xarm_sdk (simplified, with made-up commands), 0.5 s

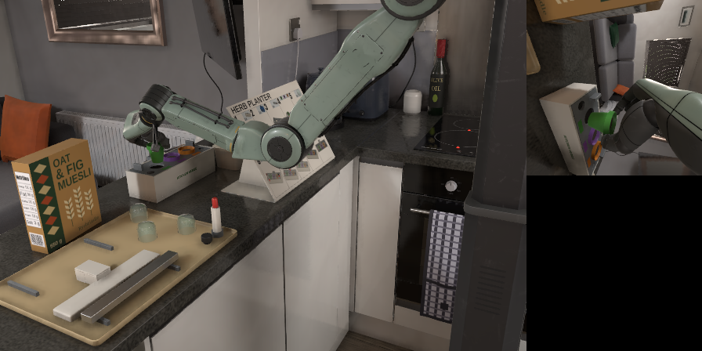R 818 -60 164, 16 -74 -65, 98 22 -1, 32, tips 20 21 149, 19 88 150, 8 54 76, -13 52 67. Base. Camera -173 976 603, 48 -80 -37, -86 -50 -4
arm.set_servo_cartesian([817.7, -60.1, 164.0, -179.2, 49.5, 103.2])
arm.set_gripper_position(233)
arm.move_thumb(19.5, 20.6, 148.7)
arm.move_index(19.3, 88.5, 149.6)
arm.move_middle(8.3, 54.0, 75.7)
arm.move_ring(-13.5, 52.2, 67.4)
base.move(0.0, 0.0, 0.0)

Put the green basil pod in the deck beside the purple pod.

arm.set_servo_cartesian([841.1, -77.6, 149.4, -180.2, 49.6, 99.4])
arm.set_gripper_position(122)
arm.move_thumb(19.7, 31.3, 147.7)
arm.move_index(20.6, 78.2, 147.9)
arm.move_middle(8.4, 53.2, 76.3)
arm.move_ring(-13.5, 52.3, 67.4)
base.move(0.1, 0.0, 0.0)
